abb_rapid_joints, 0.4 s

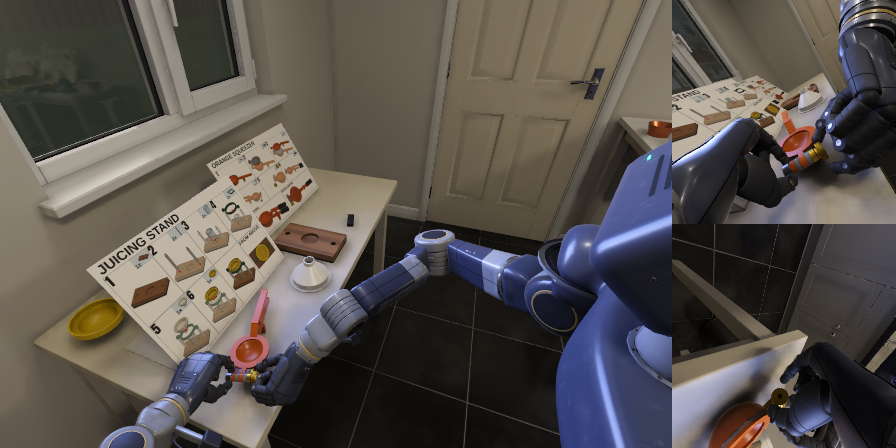R joints 22 68 -88 98 51 -47 -74, 518 86 39, 86 24 -45, -45 76 -47, 18, tips 16 24 124, 15 70 126, 7 44 74, -10 40 66, -21 39 59. L joints 52 72 -90 74 136 -46 -67, 573 118 46, 12 -50 -86, -43 75 -50, 5, tips 16 -32 124, 16 -58 125, 7 -45 63, -10 -43 56, -22 -42 51. Torso joints 400. Base. Camera 162 287 671, 49 -66 -57, -81 -58 -3
T_ROB_R: MoveAbsJ [22.0,68.5,-88.5,97.7,50.6,-47.0,-73.9], vmax, fine, tool0;
T_ROB_R: g_MoveTo 18.3;
T_ROB_R: Set_thumb [15.5,23.8,124.3];
T_ROB_R: Set_index [15.3,70.3,125.6];
T_ROB_R: Set_middle [6.5,43.9,74.1];
T_ROB_R: Set_ring [-9.6,40.1,65.8];
T_ROB_R: Set_little [-21.5,39.3,59.4];
T_ROB_L: MoveAbsJ [51.8,71.8,-90.1,74.0,135.6,-46.0,-66.7], vmax, fine, tool0;
T_ROB_L: g_MoveTo 4.7;
T_ROB_L: Set_thumb [15.9,-32.1,123.7];
T_ROB_L: Set_index [15.8,-58.4,125.1];
T_ROB_L: Set_middle [6.6,-45.3,62.6];
T_ROB_L: Set_ring [-9.9,-42.7,55.8];
T_ROB_L: Set_little [-21.9,-41.8,50.5];
Set_torso [399.8];
Set_base [0.0,0.0,0.0];

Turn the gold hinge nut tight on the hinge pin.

T_ROB_R: MoveAbsJ [5.1,77.6,-95.8,94.7,35.0,-70.2,-68.2], vmax, fine, tool0;
T_ROB_R: g_MoveTo 17.6;
T_ROB_R: Set_thumb [15.9,23.9,124.3];
T_ROB_R: Set_index [15.0,69.7,124.9];
T_ROB_R: Set_middle [6.5,44.0,74.3];
T_ROB_R: Set_ring [-9.6,40.2,65.9];
T_ROB_R: Set_little [-21.3,39.3,59.4];
T_ROB_L: g_MoveTo 0.0;
T_ROB_L: Set_thumb [18.1,-59.8,112.3];
T_ROB_L: Set_index [21.7,-29.0,110.2];
T_ROB_L: Set_ring [-10.0,-42.9,55.8];
T_ROB_L: Set_little [-21.5,-41.8,50.4];
